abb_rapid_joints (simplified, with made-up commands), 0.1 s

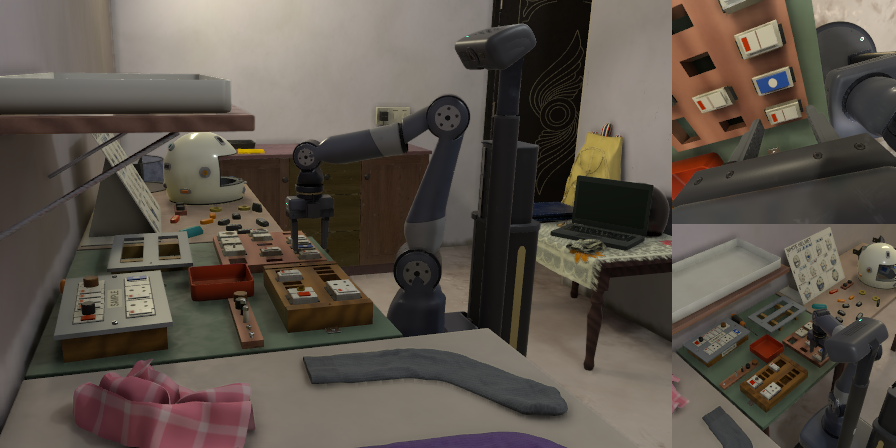R joints 24 -3 105 0 78 -116, 307 -110 35, -1 1 -100, -100 -3 0, 62. Torso joints 309. Base. Camera 614 1330 462, -24 -94 -25, -97 25 1
MoveAbsJ [24.3,-3.2,105.5,0.2,78.1,-116.1], v10, fine, tool0;
g_MoveTo 62.2;
Set_torso [308.6];
Set_base [0.0,0.0,0.0];

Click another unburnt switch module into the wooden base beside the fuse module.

MoveAbsJ [24.3,-2.9,105.5,0.0,77.7,-115.9], v20, fine, tool0;
Set_base [-0.1,0.0,0.0];
